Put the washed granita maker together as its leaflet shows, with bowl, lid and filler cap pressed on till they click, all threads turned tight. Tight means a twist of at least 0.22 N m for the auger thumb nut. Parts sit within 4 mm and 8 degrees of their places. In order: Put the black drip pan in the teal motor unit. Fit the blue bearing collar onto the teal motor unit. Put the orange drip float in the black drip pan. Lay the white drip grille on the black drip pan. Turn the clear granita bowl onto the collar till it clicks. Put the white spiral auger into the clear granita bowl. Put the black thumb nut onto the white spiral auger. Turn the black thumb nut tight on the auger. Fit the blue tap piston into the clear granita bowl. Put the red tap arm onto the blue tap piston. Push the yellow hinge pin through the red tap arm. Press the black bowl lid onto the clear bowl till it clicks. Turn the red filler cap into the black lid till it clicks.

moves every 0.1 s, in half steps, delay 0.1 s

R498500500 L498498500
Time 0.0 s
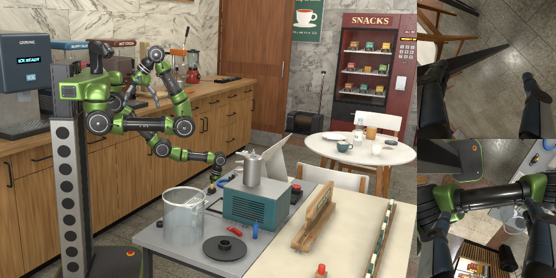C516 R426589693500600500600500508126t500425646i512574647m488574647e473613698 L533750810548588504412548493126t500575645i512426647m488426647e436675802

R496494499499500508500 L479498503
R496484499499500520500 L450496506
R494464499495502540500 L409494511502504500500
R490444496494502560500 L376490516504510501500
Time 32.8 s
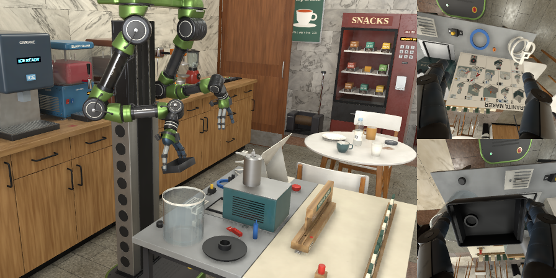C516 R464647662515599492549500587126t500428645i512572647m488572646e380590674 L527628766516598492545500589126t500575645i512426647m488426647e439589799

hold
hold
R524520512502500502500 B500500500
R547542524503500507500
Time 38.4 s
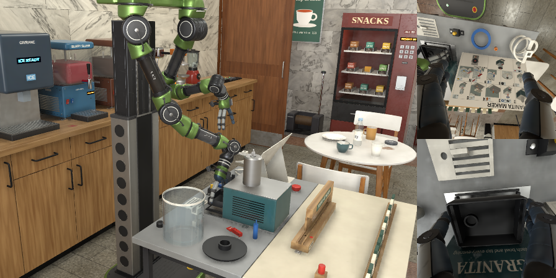C516 R516696688491600505549500587126t500428645i512572647m488572647e458595685 L528628764516598492546500589126t500575645i512426647m488426647e439589799

hold
hold
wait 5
R500500500
hold
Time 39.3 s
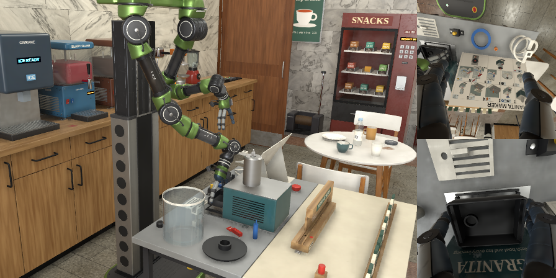C516 R517696688491599505549500587126t500428645i512572647m488572647e458595685 L528628764516598492546500589126t500575645i512426647m488426647e439589799

hold
hold
hold
R498502502
R500506502
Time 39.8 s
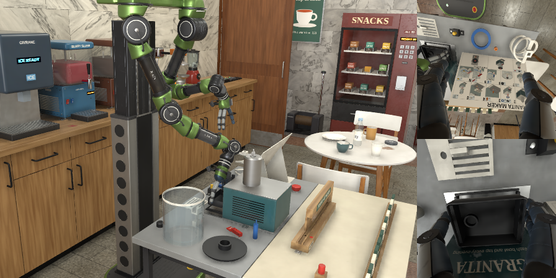C516 R517696688491599505549500587126t500428645i512572647m488572647e459595685 L528628764516598492546500589126t500575645i512426647m488426647e439589799

R500510502
R500512502
R500512500
R500510500
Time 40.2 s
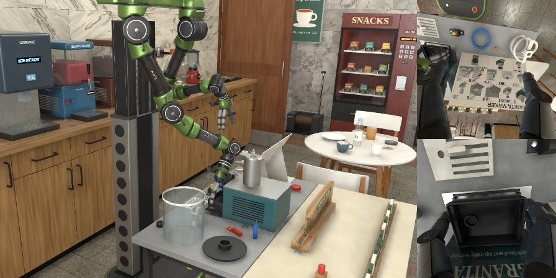C516 R517698688491599505549500587126t500428645i512572647m488572647e460594686 L528628764516598492546500589126t500575645i512426647m488426647e439589799

R500510500
R498510500
R498512500
R498512500
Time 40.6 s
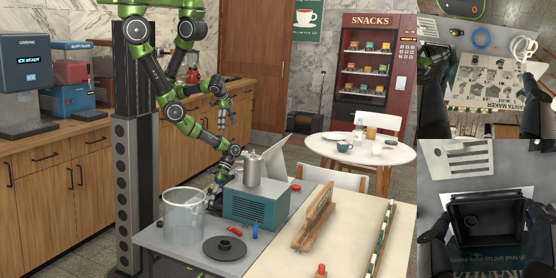C516 R517700688491599505549500587126t500428645i512572647m488572647e463593686 L528628764516598492546500589126t500575645i512426647m488426647e439589799

R498512500
R498512502
R498512502
R498510502
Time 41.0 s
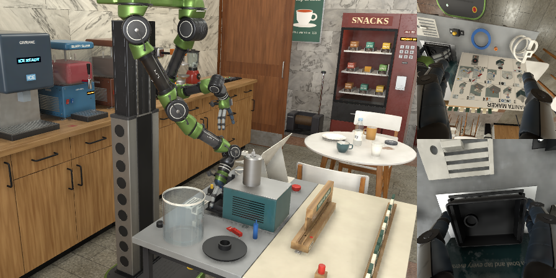C516 R517702688491599505549500587126t500428645i512572647m488572647e465592687 L528628764516598492546500589126t500575645i512426647m488426647e439589799

R498506500
hold
hold
hold
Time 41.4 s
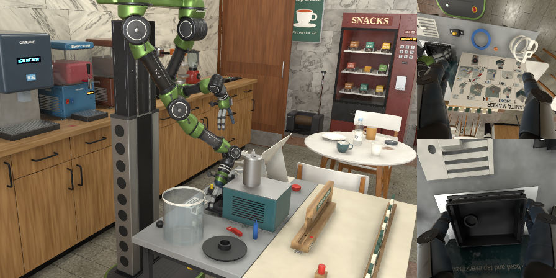C516 R517703688491599505549500587126t500428645i512572647m488572647e467591687 L528628765516598492546500589126t500575645i512426647m488426647e439589799

hold
Lt500505498i500495498m500495498
Lt500514493i500486493m500486493
Lt500522485i500477486m500477486
Lt500523483i500477484m500477484
Li500483487m500483487
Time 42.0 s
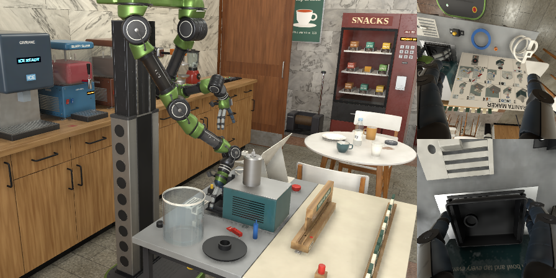C516 R517703688491599505549500587126t500428645i512572647m488572647e467591687 L528628765516598492546500589126t500587639i512414641m488414641e439589799

Li500491493m500491493
Ri500482504m500479505 Lm500496497
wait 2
R498500500
R498498500t500519505i500486504m500484504
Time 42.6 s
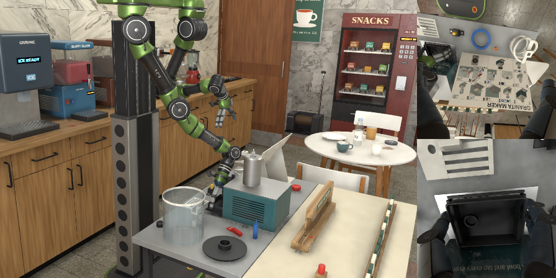C516 R517703688491600505549500587126t500428645i512572646m488572647e467591687 L528628765516598492546500589126t500602628i512398629m488397628e439589799

Rt500506502i500496502m500495502
Rt500499500i500501500m500501500
R498498500t500498500i500502500m500502500
Rt500497500i500503499m500503499
Rt500497500i500504499m500504499
Rt500492496i500507496m500508496
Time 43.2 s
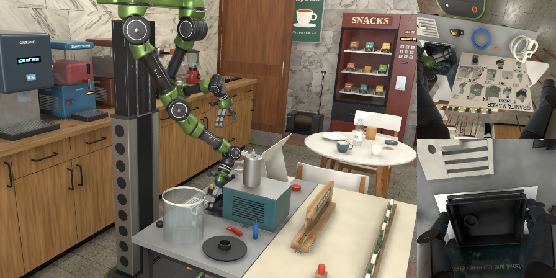C516 R517703688491600505549500587126t500424644i512575646m488575646e467591687 L528628764516598492546500589126t500602628i512398629m488397628e439589799

Rt500494497i500506497m500506497
Ri500504498
Rm500501499
R496494499 L496504499t500495503i500505503m500505503
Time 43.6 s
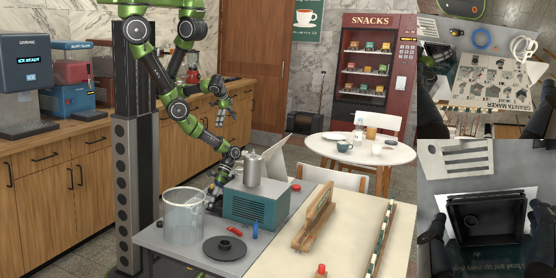C516 R517703688491600505549500587126t500418642i512581643m488581643e467591687 L528628765516598492546500589126t500602628i512398629m488397628e439589799

R491474503 L494532497495500491500t500487509i500513508m500514508
R481448505 L489568494490498484500t500487509m500513508
R464428494 L483610491484498473500t500488509i500512508m500512508
R449418479499500496500 L477638490479496466500t500487509i500510507m500511508
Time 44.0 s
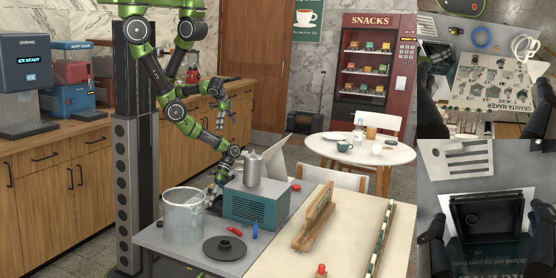C516 R517700689491599505549500587126t500418641i512581643m488581643e461594686 L528633764519598490546500589126t500592635i512408635m488408635e437588801

R430410456497500493500 L475656490476498464500t500488508i500513509m500512508
R419404438493502491500 L475664490474498461500t500494503i500512507m500512507
R412400429493502491500 L476662488474498461500t500495503i500507504m500506504
R413402427493502491500t500504502i500495502m500498501 L478658486476498464500m500501500
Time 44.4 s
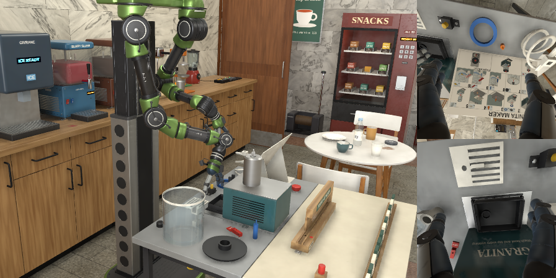C516 R509687685494600504549499587126t500418641i512581643m488581643e439601681 L526654762535592481545502589126t500580643i512418642m488419643e435581813

R416406430493502491500t500513504i500486504m500489504 L482642489479498468500t500488505i500508503m500506502
R420410432493502491500t500513504i500486504m500488504 L485624491481498470500t500496502i500503502m500504502
R420408432493500491500 L487604494484498475500t500501499i500501500m500502501
R415404427493502491500t500506500i500494500m500492501 L491586492485498479500t500505498i500498499m500499500
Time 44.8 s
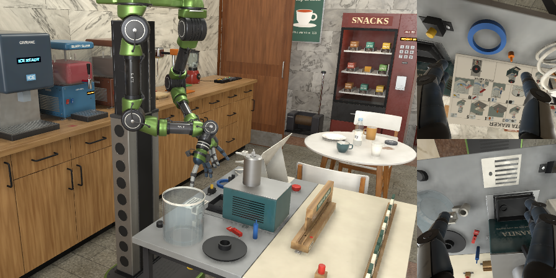C516 R493670672501600501550499586126t500427645i512571646m488573645e417602677 L522682760554578469544505590126t500571647i512427647m488426646e457584824

R409400424493502491500t500505500i500496500m500494500 L493562493490498484500
R405398422491502490500t500502501i500499501m500498501 L495536495i500499500
R405396422491502490500t500510502i500493501m500492501
R405396422491502490500t500504501i500497501m500497501
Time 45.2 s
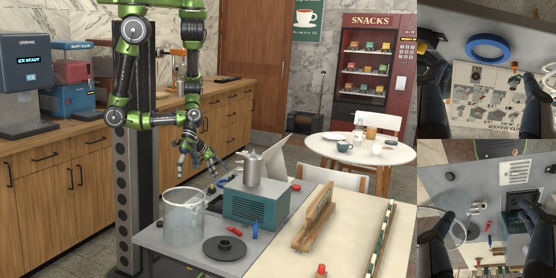C516 R481656661506600498551499586114t500434645i512565647m488565646e398598679 L522693759562570464544507589126t500576645i512425646m488425646e479589821

R409400426491502490500t500512501i500491501m500490501
R418408434491502492500t500496499i500503499m500502499
R430422442493502493500
R447438453495500495500
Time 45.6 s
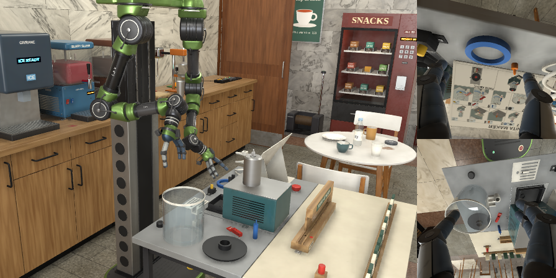C516 R464637648512599494552499586100t500442647i512559648m488559648e385592689 L521694759562569464544506590126t500576645i512425646m488425646e480590820

R461456465t500497499
R479476480496500497500
hold
hold
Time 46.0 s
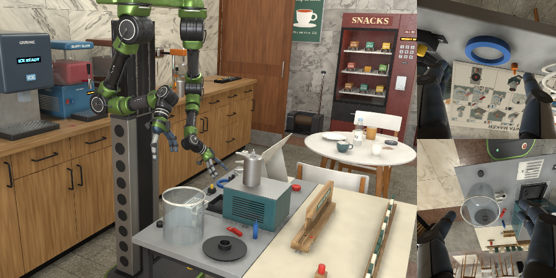C516 R457629642515599492552499586111t500435646i512564647m488563647e383590699 L521694759562570464544507590126t500576645i512425646m488425646e480590820

hold
R498500500
L502502498t500496501i500504501m500505501
L511514494498500500500t500496502m500504502
